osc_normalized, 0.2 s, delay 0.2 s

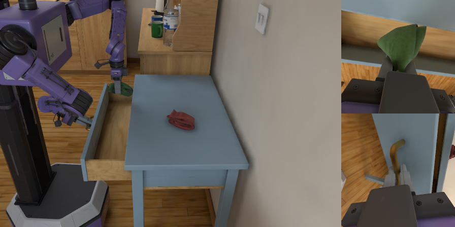R 204 58 652, 85 7 -52, 52 5 85, 12. L 338 142 802, 0 0 -100, 7 -100 0, 23. Base. Camera 599 -1100 1440, 0 85 -52, 100 2 4

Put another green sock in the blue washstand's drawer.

[0.000, 0.000, 0.000, 0.000, 0.000, 0.000, 1.00, -0.005, 0.003, -0.253, 0.000, 0.000, 0.000, 0.51, 0.000, 0.000, 0.000]
